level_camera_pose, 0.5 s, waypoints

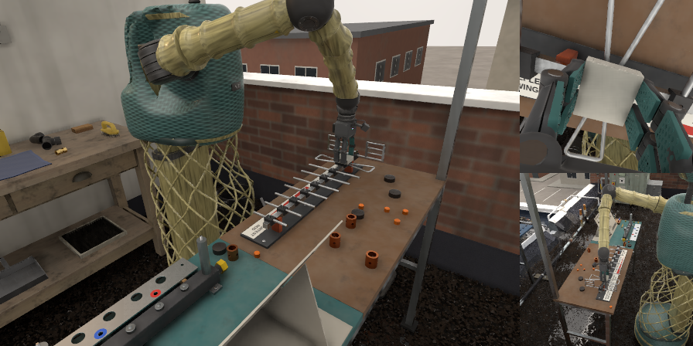R 309 512 1174, 0 100 0, -64 0 -77, 53. Base. Camera 616, -2 44 90, 100 5 0
R577628544500600500436500423053 B500500500

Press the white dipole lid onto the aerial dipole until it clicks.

R577628544500600500436500423068
